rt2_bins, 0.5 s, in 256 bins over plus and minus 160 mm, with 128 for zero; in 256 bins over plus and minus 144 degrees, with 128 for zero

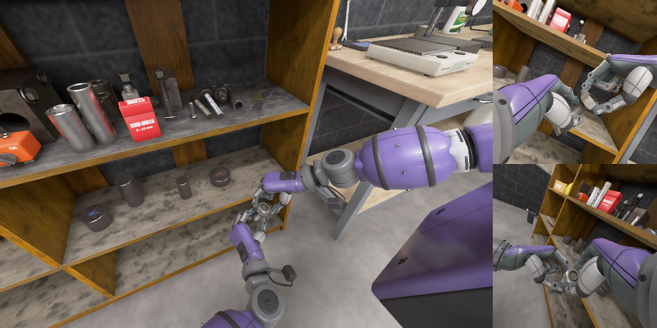R 454 -281 627, 17 30 -94, 73 60 32, 17, tips 15 23 124, 15 66 125, 7 45 63, -10 43 56. L 460 -267 585, 48 -81 -33, -86 -37 -35, 12, tips 15 -32 124, 23 -59 125, 6 -59 125, -10 -43 56. Head -36 42. Camera 215 -49 1083, 60 -44 -67, -59 -81 0

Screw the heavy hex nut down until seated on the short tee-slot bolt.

0 128 128 128 128 128 128 205 128 118 130 126 139 131 128 128 128 128 128 128 128 128 128 128 128 128 255 128 128 128 128 128 128 128 128 128 128 128 128 128 128
